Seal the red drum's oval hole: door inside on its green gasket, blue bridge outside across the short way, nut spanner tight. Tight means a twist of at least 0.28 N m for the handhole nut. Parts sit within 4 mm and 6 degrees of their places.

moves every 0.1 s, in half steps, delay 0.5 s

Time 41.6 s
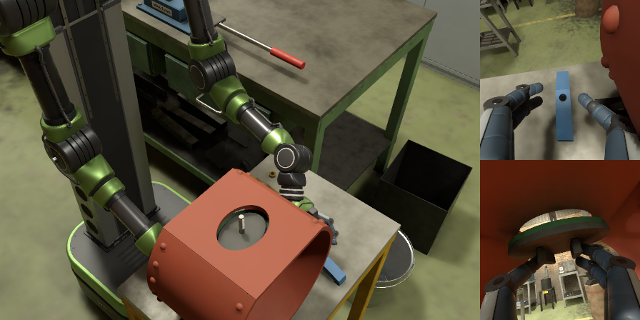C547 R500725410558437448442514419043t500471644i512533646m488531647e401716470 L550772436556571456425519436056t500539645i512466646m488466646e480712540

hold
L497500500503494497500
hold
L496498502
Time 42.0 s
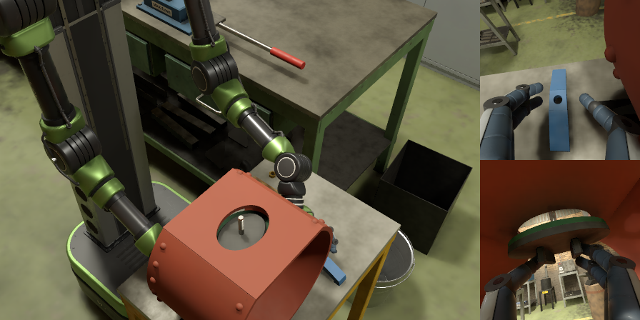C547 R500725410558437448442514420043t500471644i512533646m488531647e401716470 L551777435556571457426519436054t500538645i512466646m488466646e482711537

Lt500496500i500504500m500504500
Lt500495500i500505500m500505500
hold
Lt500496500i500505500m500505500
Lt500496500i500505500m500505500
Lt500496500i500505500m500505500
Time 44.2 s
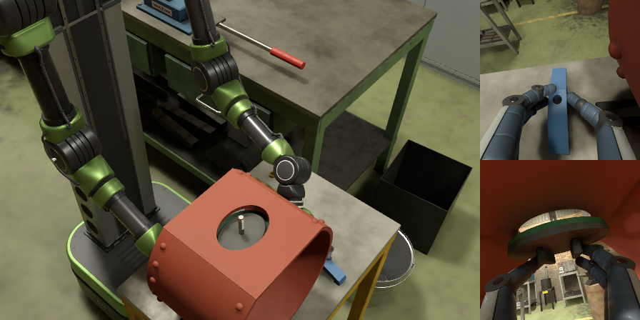C547 R500725410558437448442514420043t500471644i512533646m488531647e401716470 L551778435557571458427520435020t500519646i512487647m488476647e482711537

L497478516501496498500t500474487i500520489m500521492
L503468545498498496500t500474486i500518491m500523491
L509458579495500493500i500507497m500527489
L507460614491504492500t500480490i500506497m500528489
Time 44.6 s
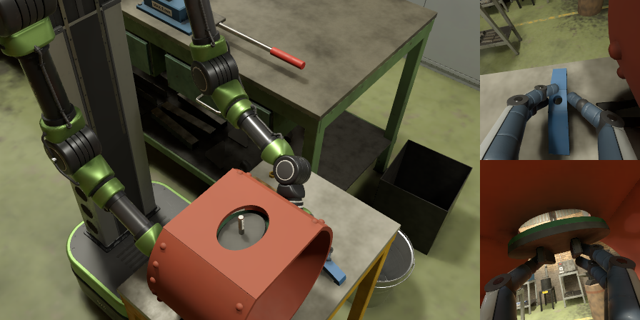C547 R500725410558437448442514419043t500471644i512533646m488531647e401716470 L551777435557570458427521435019t500519646i512490648m488476647e482711537

L503458635488506490500
L493454639488508487500
L486450630486508485500
L484462592489506488500
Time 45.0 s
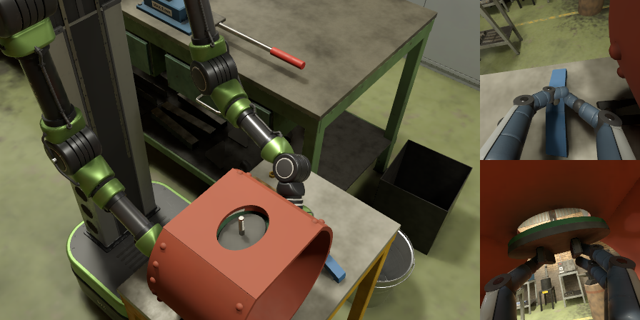C547 R500726409558437448442514420043t500471644i512533646m488531647e401716471 L551775438558570458427521435005t500512643i512506640m488475647e479713542

L488476551494504492500
hold
hold
L499496502
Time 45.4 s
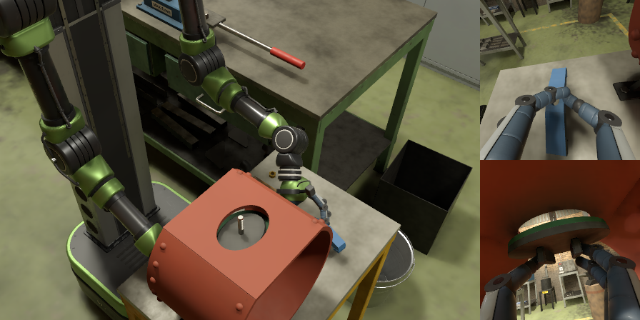C547 R500725410558437448442514419043t500471644i512533646m488531647e401716471 L551768459560564452426521436005t500512643i512506640m488475647e467716558

hold
L497498503
L499504502504500501500t500481491
L498516499509500502500
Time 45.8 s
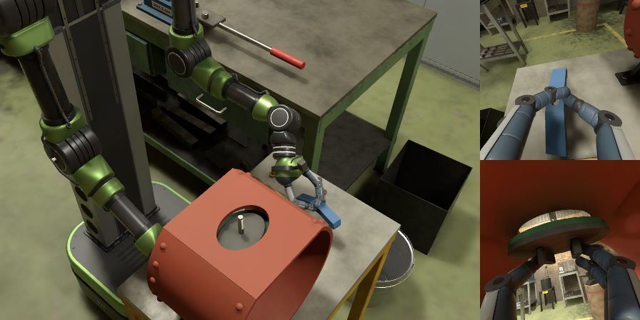C547 R500725410558437448442514420043t500471644i512533646m488531647e401716470 L550765467561559448425522437005t500512643i512506640m488475647e462716563

L500528494517500504500
L500538494523500504500
L501540493525502505500
L500536494520502504500
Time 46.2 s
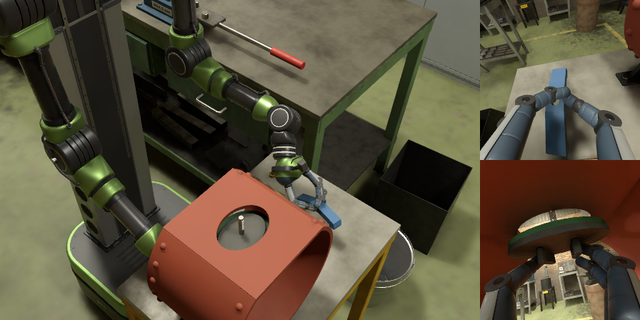C547 R500725410558437448442514420043t500471644i512533646m488531647e401716470 L550765467561559448425522437005t500512643i512506640m488475647e463716562

L498528496514500502500
L497520500507500501500t500481491m500529488
L497516503
L497510503
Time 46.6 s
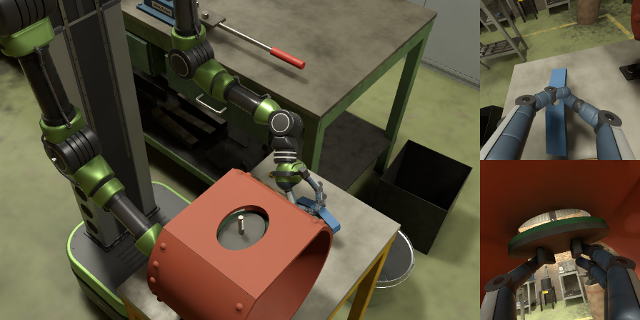C547 R500725410558437448442514420043t500471644i512533646m488531647e401716470 L550770466560566454425526440005t500513643i512506640m488475647e466716559

hold
hold
hold
L499498502t500486494i500504498m500522492
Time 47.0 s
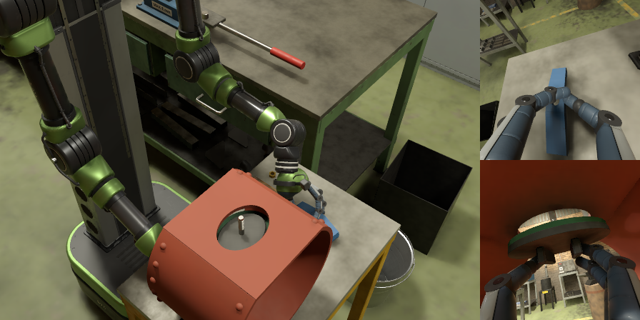C547 R500725410558437448442514420043t500471644i512533646m488531647e401716470 L550776465558570459424530442005t500513643i512506640m488476647e469716557

Lt500495498i500501499m500508498
Lt500501500i500499500m500499500
Lt500502500i500498500m500498500
Lt500503500i500496500m500497500
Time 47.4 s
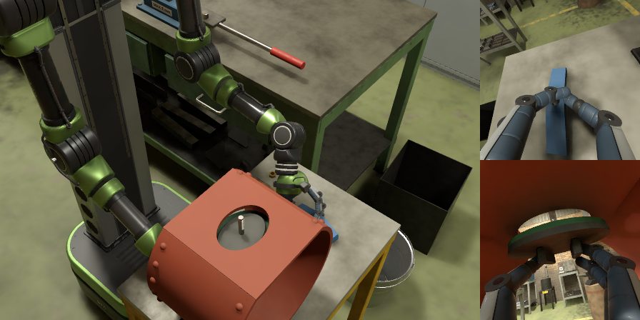C547 R500725410558437448442514420043t500471644i512533646m488531647e401716470 L550777466558570459424529442005t500513643i512506640m488476647e469716557

Lt500503500i500495501m500496500
Lt500514501i500477504m500489499
Lt500517502i500469506m500487500
Li500474505m500492500
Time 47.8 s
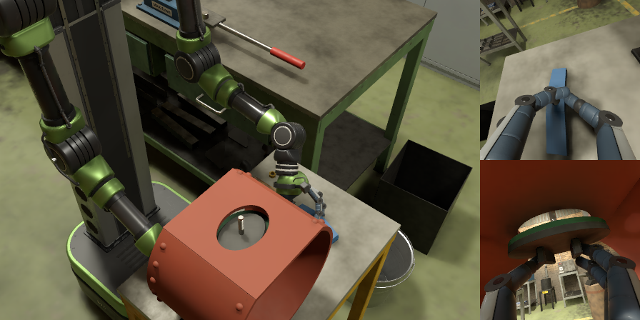C547 R500725410558437448442514420043t500471644i512533646m488531647e401716470 L550778465558570459424529442008t500515644i512505640m488474647e469716557

Lt500508501i500480503m500499500
Lt500504500i500488501m500504499
hold
Lm500503500
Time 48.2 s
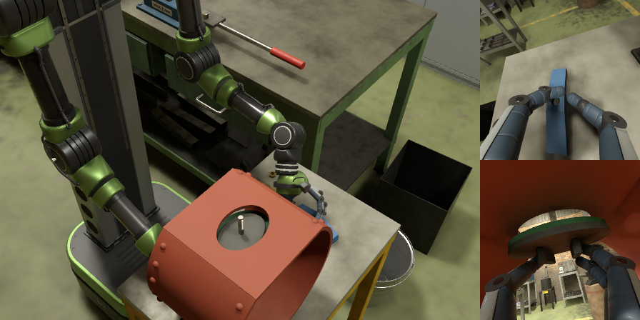C547 R500725410558437448442514420043t500471644i512533646m488531647e401716470 L550777465558570459424530442033t500526645i512487644m488465647e469716557

hold
L499496502
hold
hold
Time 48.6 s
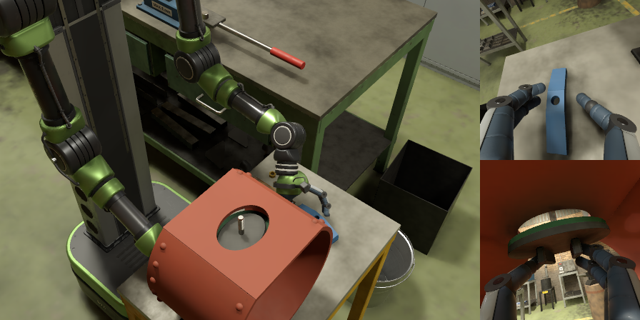C547 R500725410558437448442514420043t500471644i512533646m488531647e401716470 L550778465558570459424530442051t500534645i512469647m488464647e469716557

L499498504499500502500
L500500506497502503500
L503502508493504508500
L505504510489506509500
L505504510489506509500
L503502508492504506500
L503498505495502503500
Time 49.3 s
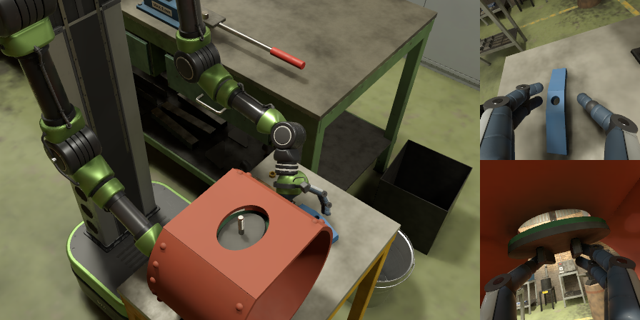C547 R500725410558437448442514420043t500471644i512533646m488531647e401716470 L550777465558570459424529442052t500535645i512466647m488466647e469716557

hold
hold
hold
L500500500508500507500t500496500i500504500m500505500
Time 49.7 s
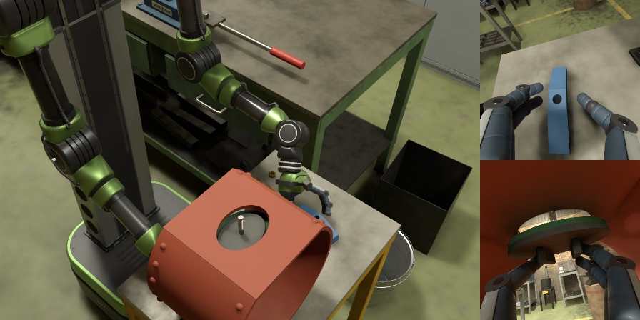C547 R500725410558437448442514420043t500471644i512533646m488531647e401716470 L551778467553571454421522443052t500535645i512466647m488466647e470716556

L501502498512500513500t500495500i500505500
L503500497m500505500
L500500500508498507500t500495500i500505500m500506500
Lt500495500i500505500m500506500
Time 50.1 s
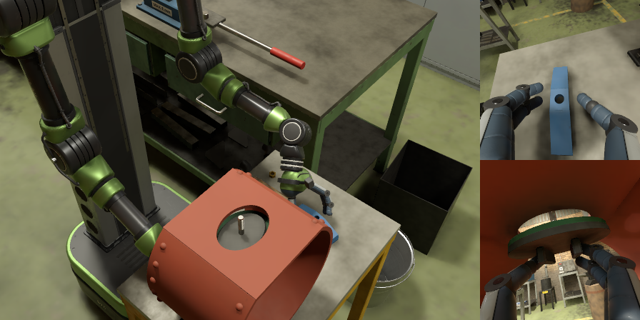C547 R500725410558437448442514420043t500471644i512533646m488531647e401716470 L552778467552571452420521443052t500535645i512466647m488466647e470716556

L497496503500500500500t500495500i500505500m500506500
L498484506492502493500t500495500i500505500m500506500
L497470510488502487500t500495500i500505500m500506500
L498452511t500495500i500505500m500506500
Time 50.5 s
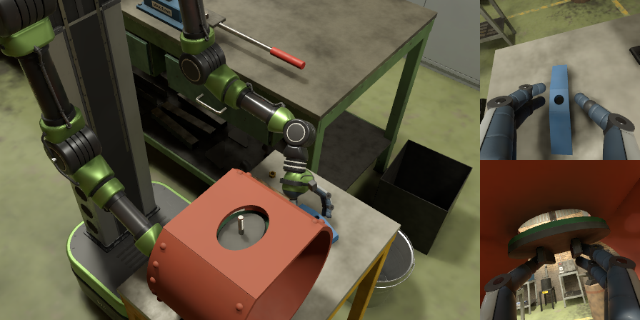C547 R500726410558437448442514420043t500471644i512533646m488531647e401716470 L552779466548576456419519444042t500530645i512471647m488471647e473716554

L498434511492500493500t500495500i500505500m500506500
L497412513497498497500t500501500i500505500m500506500
L493400515t500502500i500505500m500506500
L494420513500498500500i500505500m500506500
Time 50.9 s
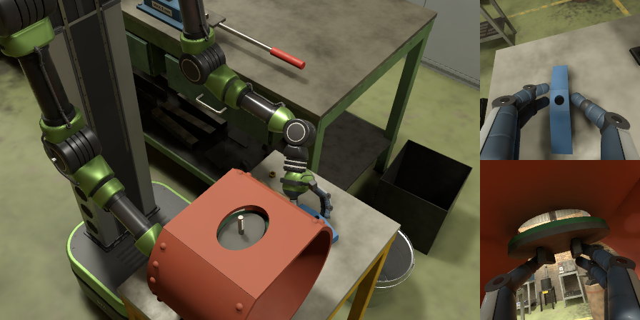C547 R500725410558437448442514420043t500471644i512533646m488531647e401716470 L552777467550574454419520444029t500524645i512477647m488479647e472716555

Li500505500m500506500
Li500505500m500506500
Li500505500m500506500
Li500505500m500506500
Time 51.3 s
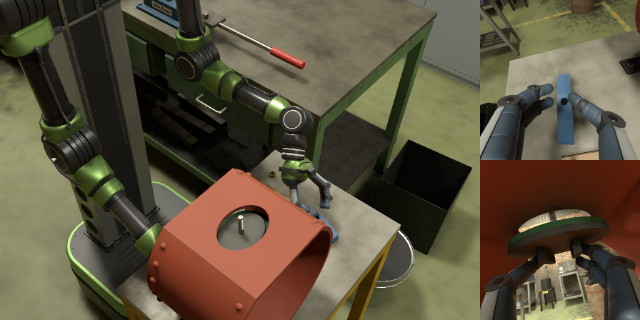C547 R500725410558437448442514420043t500471644i512533646m488531647e401716470 L551765469552571453420521443021t500522645i512483647m488485647e468716558

Li500505500
Li500505500
Lt500499500i500501500m500501499
Lt500491498i500505498m500506497
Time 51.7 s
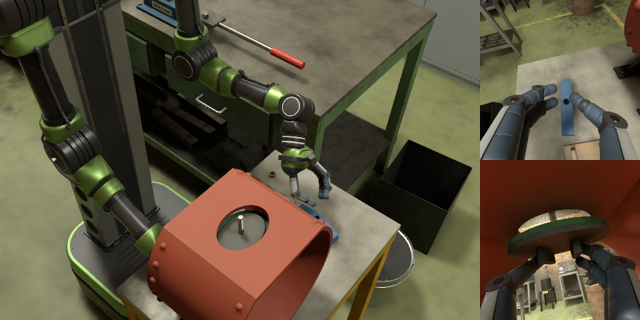C547 R500725410558437448442514420043t500471644i512533646m488531647e401716470 L551759469552571453421521443016t500523645i512488647m488492647e467716559

Lt500498500i500503500m500500499
Lt500496500m500499500
Lt500497501m500497501
hold
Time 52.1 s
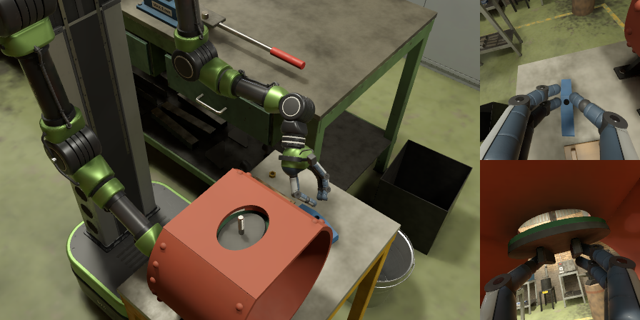C547 R500725410558437448442514420043t500471644i512533646m488531647e401716470 L551759469552571453421521443011t500523645i512493647m488496647e467716559

Lt500496500i500495500m500494501
L497504500502500501500t500506500i500483500m500483501
L498514499t500515500i500476500m500479500
L500528494505500504500t500520500i500477500m500477500
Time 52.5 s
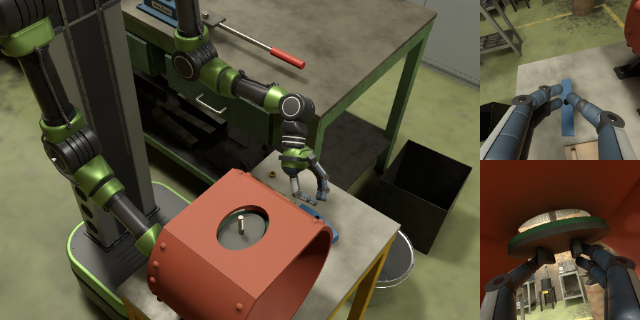C547 R500725410558437448442514420043t500471644i512533646m488531647e401716470 L551759469552571453421521443004t500518645i512496647m488497646e467716559

L499540492506500505500i500482500m500482500
L501548490506500508500i500490500
L499554489506500508500
L499548492
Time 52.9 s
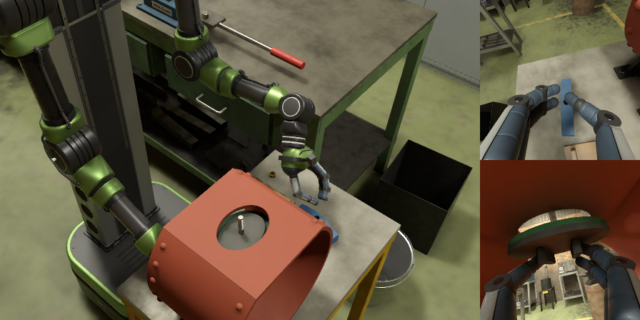C547 R500725410558437448442514420043t500471644i512533646m488531647e401716470 L551760469552572454421521443020t500521646i512484647m488484647e468716559

L498542496503500503500
L497534500
L499532502
L499528502
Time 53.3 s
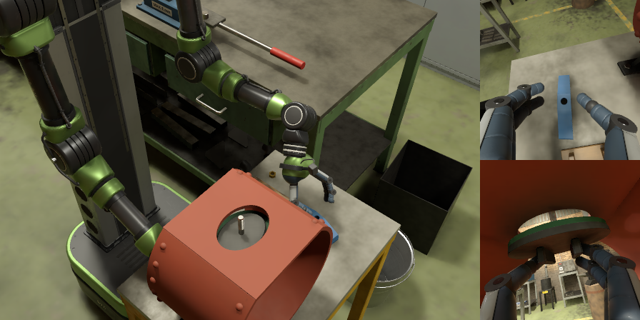C547 R500725410558437448442514420043t500471644i512533646m488531647e401716470 L552768467549575456420519444051t500535645i512467647m488467647e471716556

L499524502
L499518502
hold
hold
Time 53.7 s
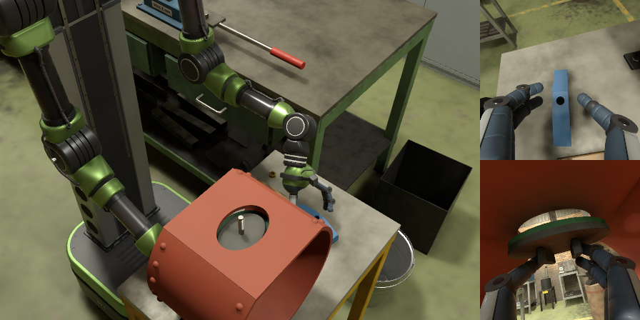C547 R500725410558437448442514420043t500471644i512533646m488531647e401716470 L551775467548576457420519444052t500536645i512466647m488466647e472716555

hold
hold
Lt500495500i500505500m500505500
hold
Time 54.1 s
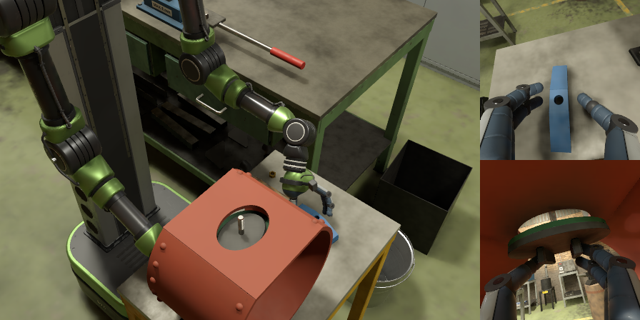C547 R500725410558437448442514420043t500471644i512533646m488531647e401716470 L552779466548576457420519444052t500536645i512466647m488466647e473716554

Lt500495500i500505500m500505500
Lt500495500i500505500m500505500
Lt500495500i500505500m500505500
Lt500495500i500505500m500505500
Lt500495500i500505500m500505500
Lt500495500i500505500m500505500
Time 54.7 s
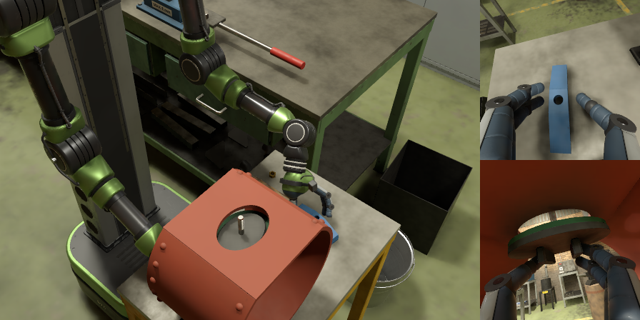C547 R500725410558437448442514420043t500471644i512533646m488531647e401716470 L552779466548576457420519444045t500532646i512470647m488470647e473716554

Lt500495500i500505500m500505500
Lt500495500i500501500m500505500
Lt500495500m500506500
Lt500498499i500503499m500502499
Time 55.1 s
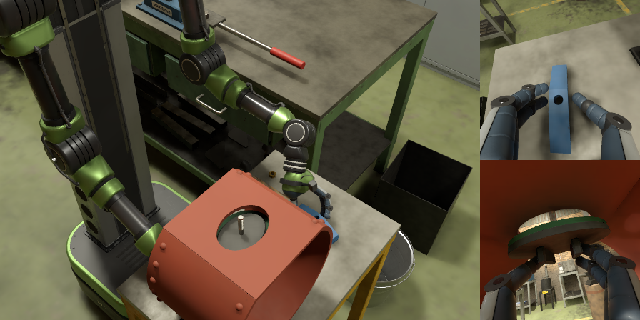C547 R500725410558437448442514420043t500471644i512533646m488531647e401716470 L552779466548576457420519444035t500527645i512475647m488475647e473716554

Lt500488495i500512496m500510496
Lt500478490i500520493m500518493
Lt500473486i500523491m500523490
L497498503t500474487i500520493
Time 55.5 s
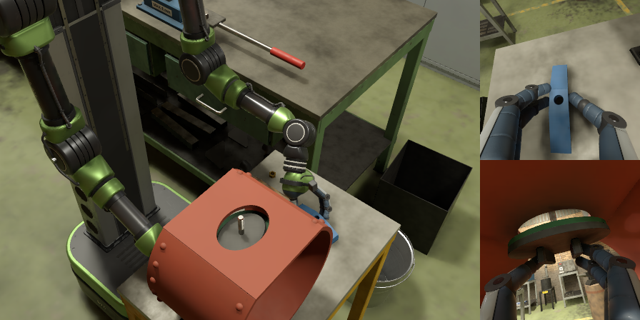C547 R500725410558437448442514420043t500471644i512533646m488531647e401716470 L552779466548576457420519444025t500521646i512478647m488480647e473716554

Lm500523490
hold
Lt500476488
hold
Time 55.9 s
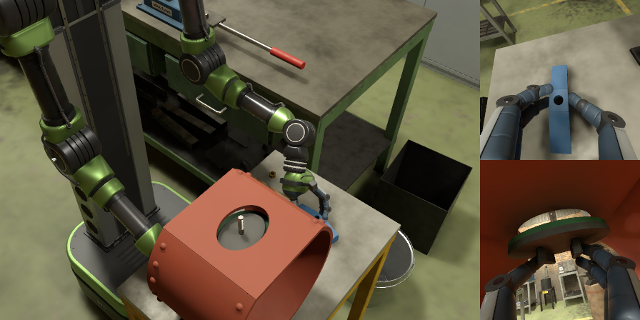C547 R500725410558437448442514420043t500471644i512533646m488531647e401716470 L552779466549576457420519444020t500518644i512481646m488481647e473716554

hold
L499490504
L500478506
L502458507
L502438507
L498412511500498500500
L493392515t500477489i500520491m500525489
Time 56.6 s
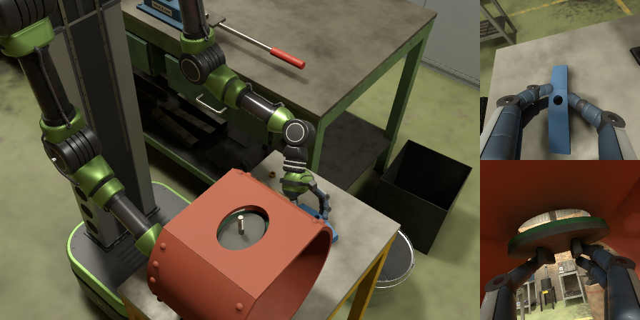C547 R500725410558437448442514420043t500471644i512533646m488531647e401716470 L552779466549576457420520444020t500518644i512481646m488481647e473716554

L493406515
L494440510500498500500
hold
hold
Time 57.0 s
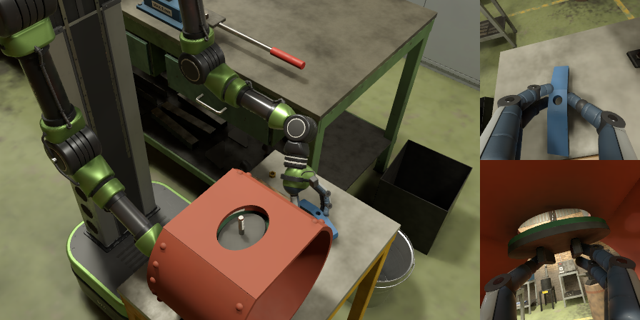C547 R500725410558437448442514420043t500471644i512533646m488531647e401716470 L552774467548576457420519444019t500517644i512482646m488480647e472716555

hold
hold
hold
hold
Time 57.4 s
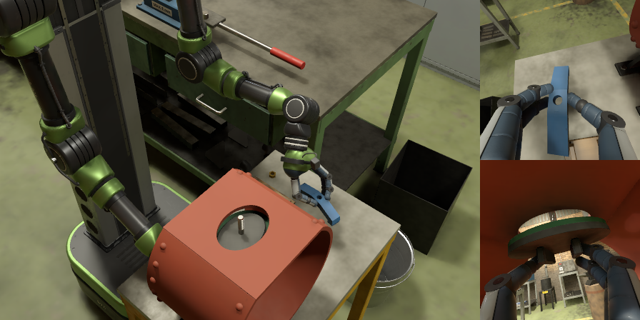C547 R500725410558437448442514420043t500471644i512533646m488531647e401716470 L551760469548577458420519443019t500517644i512482646m488480647e470716557

L496494502
hold
hold
L499494502
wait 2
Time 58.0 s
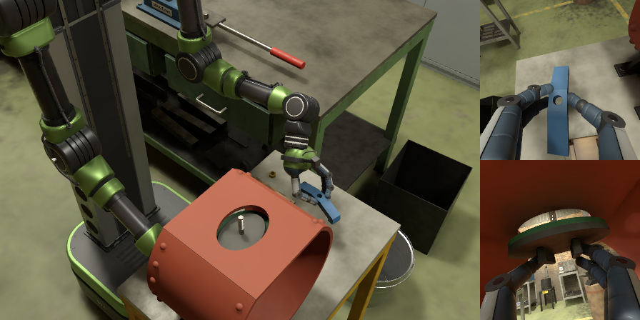C547 R500725410558437448442514420043t500471644i512533646m488531647e401716470 L551759469549577458420519443019t500517644i512482646m488480647e470716557

hold
L496484505
L493470505
L491442508500498500500
L487416510500496500500
L481390507
L472374502500496500500
L466366494500494500500
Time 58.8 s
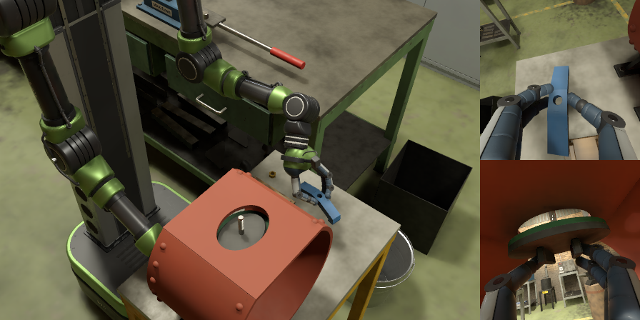C547 R500725410558437448442514420043t500471644i512533646m488531647e401716470 L551758469549577458420519443019t500517644i512482646m488480647e470716557

L459364489
L456364483498494499500t500478490m500526488
L453366484
L450366478500494500500
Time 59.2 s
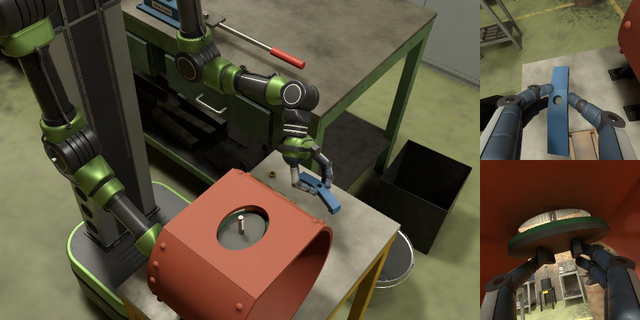C547 R500725410558437448442514420043t500471644i512533646m488531647e401716470 L549745470549577459421519441019t500517644i512482646m488480647e469716557

L446370474500494500500
L439378463500494500500
L431388454500494500500
L423406442500494500500
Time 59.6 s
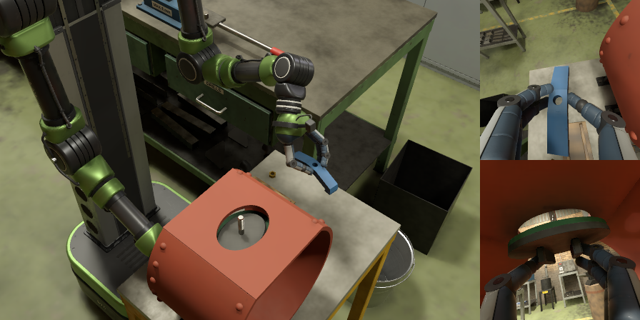C547 R500725410558437448442514420043t500471644i512533646m488531647e401716470 L543723467551577460423519439019t500518644i512482646m488480647e472716553

L417424431500494500500
L413446423
L412464419498496499500
L411482416498496499500
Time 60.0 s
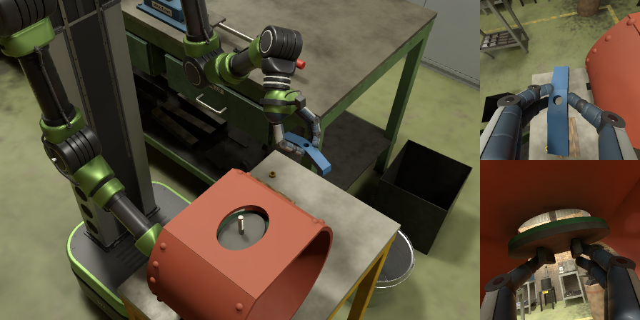C547 R500725410558437448442514420043t500471644i512533646m488531647e401716470 L534703462552577462425519436019t500518644i512482646m488480647e478714544

L411494416498494499500
L416500417
L422502425499496502500
L439502442
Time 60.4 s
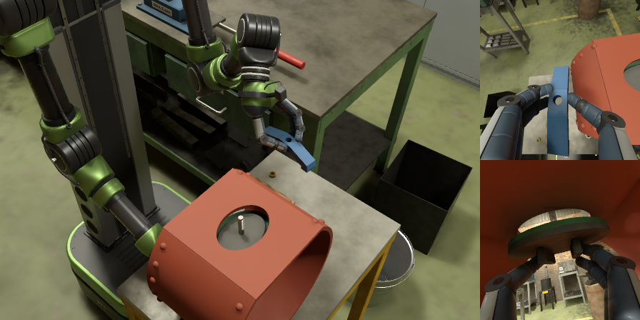C547 R500725410558437448442514420043t500471644i512533646m488531647e401716470 L522692450553577464428520434019t500518644i512482646m488480647e478710531

L457500461
L476498482
L488496495498500499500
hold
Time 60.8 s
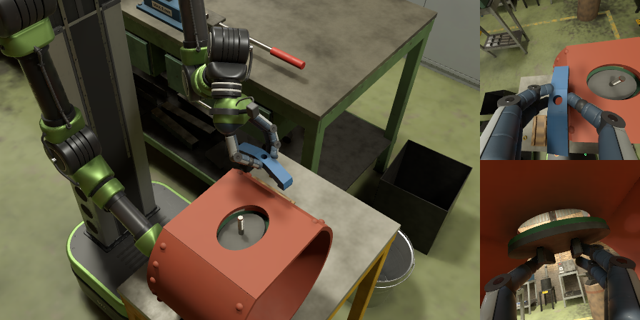C547 R500725410558437448442514420043t500471644i512533646m488531647e401716471 L508691435555576466430520432019t500518644i512482646m488480647e473707523

hold
hold
hold
hold
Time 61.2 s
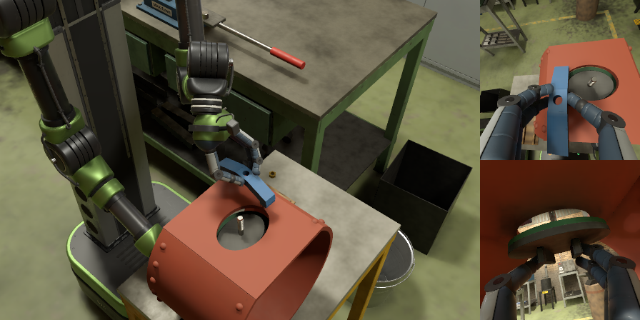C547 R500726409558437448442514420043t500471644i512533646m488531647e401716471 L502692428555577466430520431019t500518644i512482646m488480647e471706520

hold
L499496507
Lt500478491m500527487
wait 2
R500488503502498501500 L499492492
R502484504505498504500 L501492477500498497500
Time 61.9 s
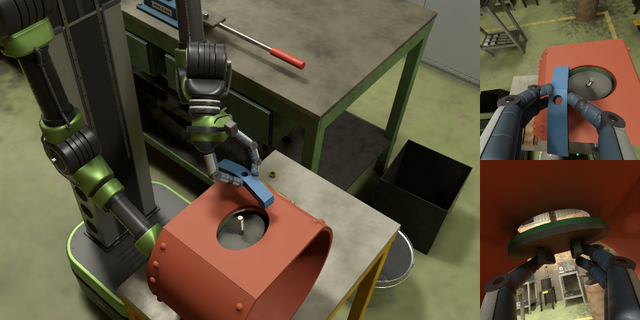C547 R500726410558437448442514420043t500471644i512533646m488531647e401716470 L501692428555576466430520431019t500518644i512482646m488480647e471706520

R503482505506498505500 L503488460500496494500
R503478505506498505500 L503488447501494493500
R500478506 L501488440499492492500
R500474503 L500490439
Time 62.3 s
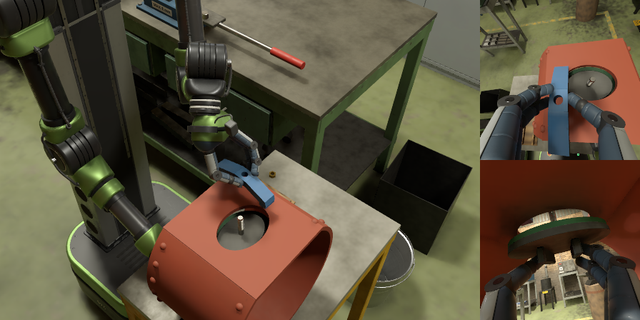C547 R500725410558437448442514419043t500471644i512533646m488531647e401716471 L501692428555576466430520431019t500518644i512482646m488481646e471706520

R500472503 L495492448500496494500
R500472503 L490494457
R500474503 L488498468
R500474503 L487498475
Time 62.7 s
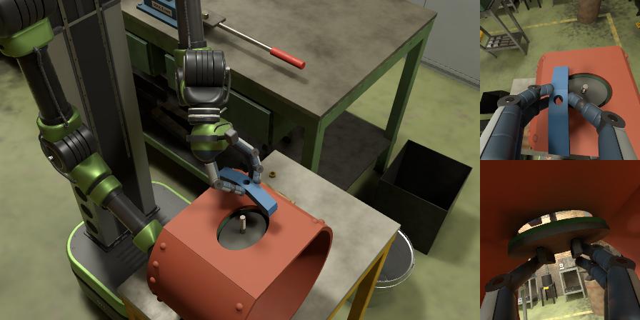C547 R500724410561441446443515419043t500471644i512533646m488531647e398716473 L503691419559575468433522429019t500518644i512482646m488481646e471703514

L489498485
hold
Rt500525492m500476492
Rt500526491m500476493
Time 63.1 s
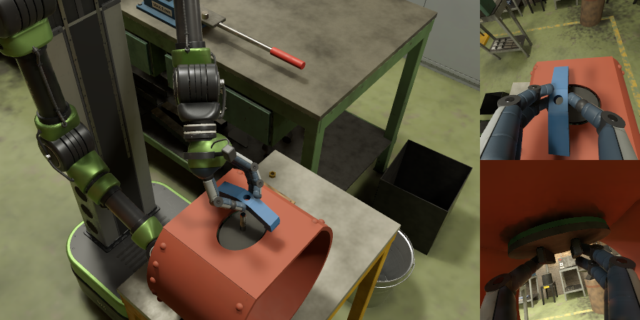C547 R500721410561442446443516419043t500471644i512533646m488531647e396716474 L502691411561573470435524428019t500518644i512482646m488481646e470699508

hold
hold
hold
R502488504
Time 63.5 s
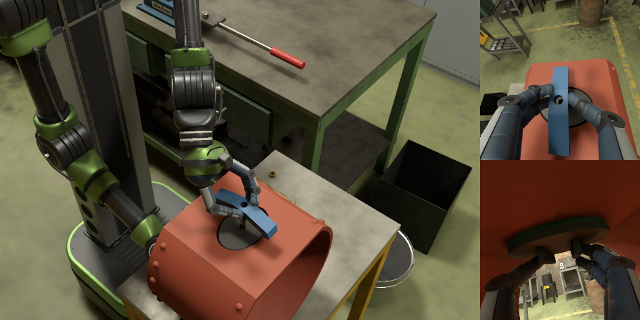C547 R500720410561442446443515419043t500471644i512533646m488531647e396716475 L501691408561573469435524428019t500518644i512482646m488481646e470698507

R503486505
R503484508
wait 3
L498496509497500500500
L497500510496502499500
L496506507
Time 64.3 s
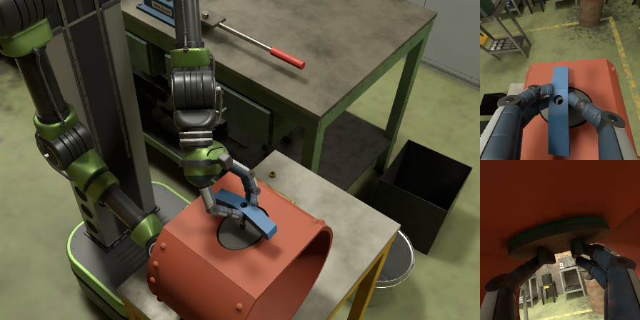C547 R500720410561442446443516420043t500472643i512534646m488531647e395716475 L501691408561573469435524428019t500518644i512482646m488481646e470698507

L496510507497502500500
L498514506
L498516506
L498520506
L498524506
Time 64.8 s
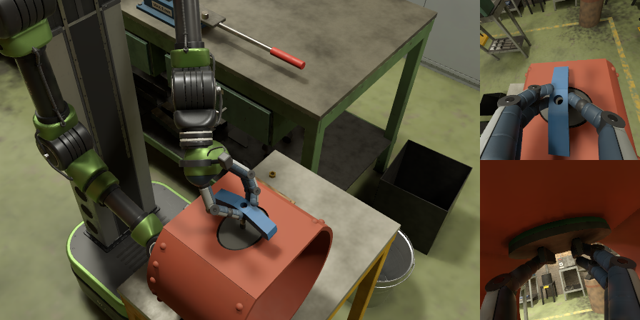C547 R500720410561442445443516420043t500472643i512534646m488532647e395716475 L501692408561573468435523428019t500518644i512482646m488481646e470699508

L498526506
L498524509
L499514507
hold
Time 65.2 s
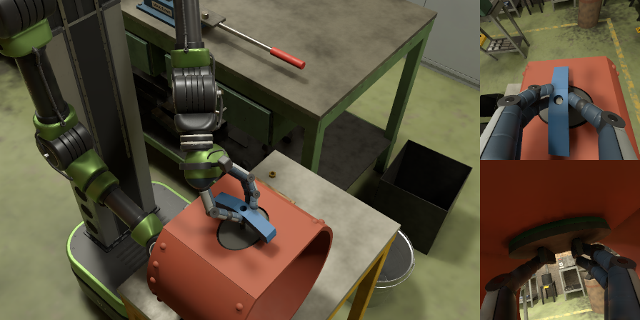C547 R500720410561442445443516420043t500473643i512534646m488532647e395716475 L501695408561573468434523428019t500518644i512483646m488481646e470701510

hold
hold
L498500506t500485494i500513495m500523489
Lt500497501i500498502m500505499
